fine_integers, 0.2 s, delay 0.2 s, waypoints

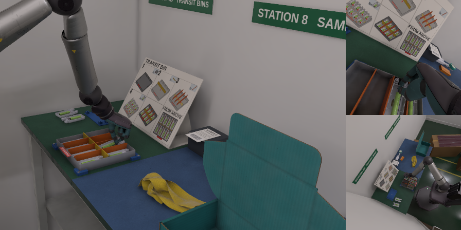R 557 -30 43, 0 9 -100, 98 -18 -2, 0, tips 14 38 124, 17 51 124, 7 45 64, -10 42 57, -22 41 52. Base. Camera -36 -1140 651, 56 74 -37, 81 -59 5
55744,-2994,4314,-23583,-19693,-883,0,1444,3751,12355,1721,5080,12444,655,4460,6397,-983,4169,5706,-2187,4112,5179,0,0,0

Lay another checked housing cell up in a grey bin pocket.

55788,-3026,2195,-24347,-20533,-3247,0,1537,4261,12210,1759,4661,12286,654,4412,6416,-999,4102,5765,-2117,4029,5233,-28,18,0
